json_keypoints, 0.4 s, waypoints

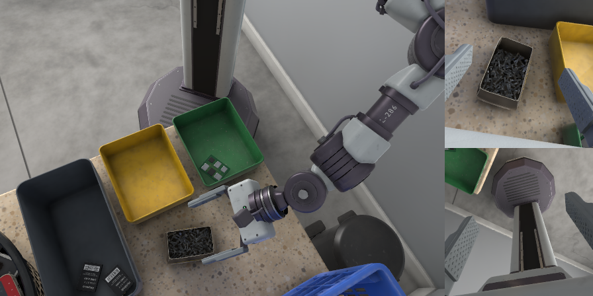R 307 -38 398, 0 0 -100, 0 -100 0, 104. L 607 213 103, 45 -68 -57, -83 -55 1, 104. Camera 727 240 774, -42 -6 -91, -30 95 8
{"right": {"points": [306.7, -38.4, 518.0, 306.5, 23.6, 397.9, 306.7, -100.4, 398.0]}, "left": {"points": [552.9, 295.4, 172.2, 555.5, 178.9, 103.8, 658.7, 247.6, 103.1]}}

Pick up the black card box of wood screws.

{"right": {"points": [306.4, -38.9, 518.0, 306.3, 23.2, 398.1, 306.5, -100.8, 397.9]}, "left": {"points": [568.4, 295.9, 163.5, 561.5, 179.8, 94.9, 670.2, 239.5, 95.0]}}
